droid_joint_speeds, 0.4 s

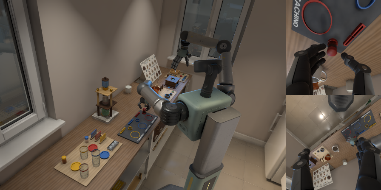R joints 156 11 -143 78 -84 68 38, 525 -196 562, 0 0 -100, 0 100 0, 126, tips 0 -75 145, 23 74 147, 0 74 147, -23 74 147. L joints 89 1 -117 50 -54 11 27, 697 6 82, 19 -14 -97, 50 87 -2, 42, tips 0 30 145, 23 -29 147, 0 -29 147, -23 -29 147. Torso joints 787. Base. Camera -645 906 1198, 72 -47 -52, -50 -86 9

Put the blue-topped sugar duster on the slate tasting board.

[0.00, 0.00, 0.01, 0.00, 0.00, -0.01, 0.01, 0.00, 0.000, 0.000, 0.000, 0.000, 0.000, 0.000, 0.000, 0.000, 0.000, 0.000, 0.000, 0.000, 0.16, 0.47, 0.16, 0.61, -0.24, -0.27, 0.61, 0.63, 0.000, 0.005, 0.001, 0.000, -0.007, 0.000, 0.000, -0.004, 0.000, 0.000, -0.007, -0.001, 0.001, 0.000, 0.000, 0.000]
